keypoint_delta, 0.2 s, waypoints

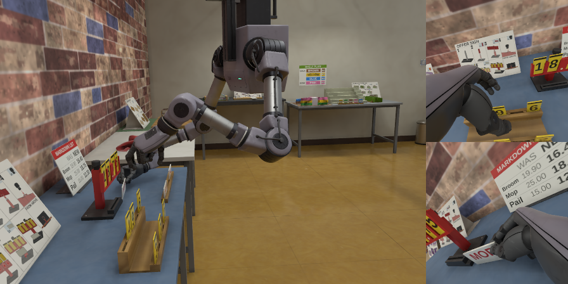R -421 496 1571, 2 29 -96, -100 -5 -4, 0, tips 14 40 125, 21 53 126, 5 54 125, -11 40 61, -27 38 56. L -217 287 1083, -11 93 36, 95 0 30, 64, tips 15 -7 124, 24 -86 125, 5 -86 125, -11 -40 66, -27 -38 59. Base. Camera 551, -1 21 98, 100 3 0

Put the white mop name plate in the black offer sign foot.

R501482485499491497499491497t503523490i499486494m500490495r500500498l500500499 L500500500505500501496500499t500500500i500500500m500500500r500500500l500500500 B500500500
